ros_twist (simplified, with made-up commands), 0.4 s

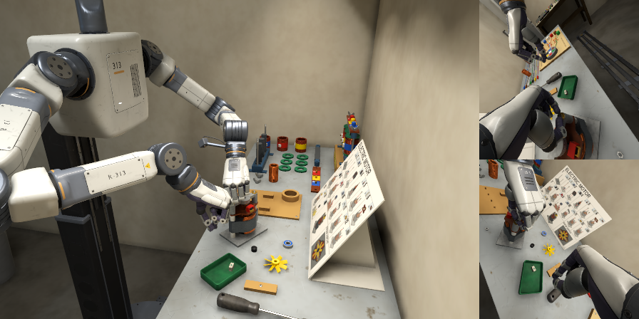R 441 -202 178, -2 -1 -100, 86 50 -2, 0, tips 13 38 123, 19 48 125, 7 44 68, -10 41 61, -21 40 55. L 440 -16 133, 7 1 -100, -17 99 0, 0, tips 17 -35 105, 19 -57 107, 6 -44 72, -10 -40 64, -21 -39 57. Base. Camera 668 -846 644, -22 89 -39, 97 24 -1

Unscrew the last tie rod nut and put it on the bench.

right_twist: {linear: {x: 0.000, y: 0.000, z: 0.000}, angular: {x: 0.00, y: 0.00, z: 0.00}}
right_gripper: {position: 0.000}
right_thumb: {thumb_x: 0.000, thumb_y: 0.000, thumb_z: 0.000}
right_index: {index_x: 0.000, index_y: 0.000, index_z: 0.000}
right_middle: {middle_x: 0.000, middle_y: 0.000, middle_z: 0.000}
right_ring: {ring_x: 0.000, ring_y: 0.000, ring_z: 0.000}
right_little: {little_x: 0.000, little_y: 0.000, little_z: 0.000}
left_twist: {linear: {x: -0.002, y: 0.007, z: 0.001}, angular: {x: 0.00, y: 0.00, z: 1.91}}
left_gripper: {position: 0.000}
left_thumb: {thumb_x: 0.000, thumb_y: -0.010, thumb_z: -0.003}
left_index: {index_x: 0.003, index_y: 0.008, index_z: -0.002}
left_middle: {middle_x: 0.000, middle_y: 0.000, middle_z: -0.011}
left_ring: {ring_x: 0.000, ring_y: 0.000, ring_z: -0.010}
left_little: {little_x: 0.001, little_y: 0.000, little_z: -0.006}
cmd_vel: {linear: {x: 0.000, y: 0.000}, angular: {z: 0.000}}
